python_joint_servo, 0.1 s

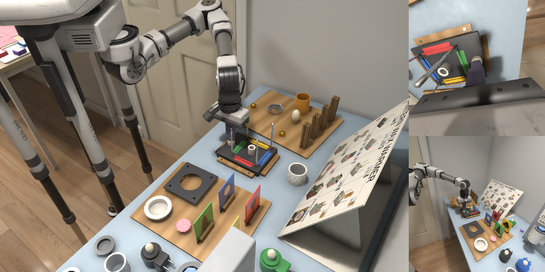R joints -52 100 94 133 86 81 40, 578 -90 54, 1 0 -100, -86 51 -1, 0. Torso joints 593. Base. Camera 647 -860 754, -15 73 -66, 99 13 -8
arm.servo_j([-0.900, 1.738, 1.633, 2.329, 1.497, 1.412, 0.692])
arm.gripper.move(0.000)
torso.move(0.593)
base.move(0.000, 0.000, 0.000)

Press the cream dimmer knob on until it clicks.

arm.servo_j([-0.891, 1.723, 1.670, 2.323, 1.527, 1.398, 0.689])
torso.move(0.592)
